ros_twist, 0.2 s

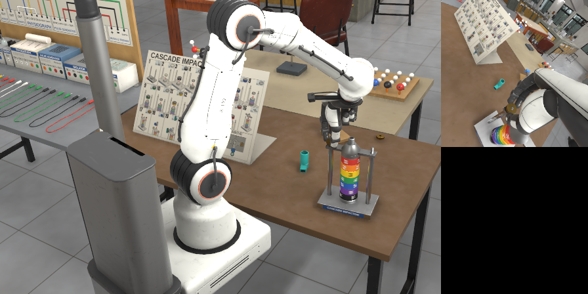R 579 -10 232, -2 1 -100, 68 74 -1, 21, tips 21 45 176, 34 88 178, 9 88 177, -14 57 86, -30 58 78. Base. Camera -611 -814 1083, 58 63 -52, 71 -70 -7

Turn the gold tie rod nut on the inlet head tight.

twist: {linear: {x: -0.002, y: 0.001, z: 0.001}, angular: {x: 0.01, y: -0.01, z: -1.49}}
gripper: {position: 0.007}
thumb: {thumb_x: 0.000, thumb_y: 0.000, thumb_z: 0.000}
index: {index_x: 0.000, index_y: 0.000, index_z: 0.000}
middle: {middle_x: 0.000, middle_y: 0.000, middle_z: 0.000}
ring: {ring_x: 0.001, ring_y: 0.001, ring_z: -0.009}
little: {little_x: -0.002, little_y: 0.003, little_z: -0.008}
cmd_vel: {linear: {x: 0.000, y: 0.000}, angular: {z: 0.00}}
